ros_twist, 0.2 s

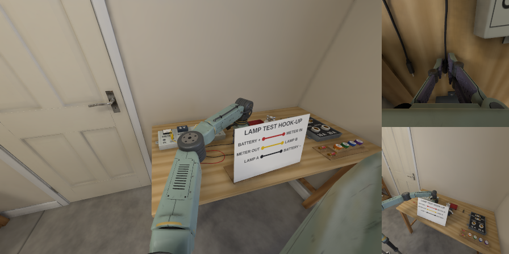R 563 -603 19, -4 -8 -100, 90 -44 0, 11. Base. Head -33 36. Camera 229 -47 553, 68 -44 -59, -54 -84 0

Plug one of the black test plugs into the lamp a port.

twist: {linear: {x: 0.008, y: 0.018, z: 0.061}, angular: {x: 0.03, y: -0.04, z: -0.09}}
gripper: {position: 0.000}
cmd_vel: {linear: {x: 0.000, y: 0.000}, angular: {z: 0.00}}
head: {pan: 0.00, tilt: 0.00}
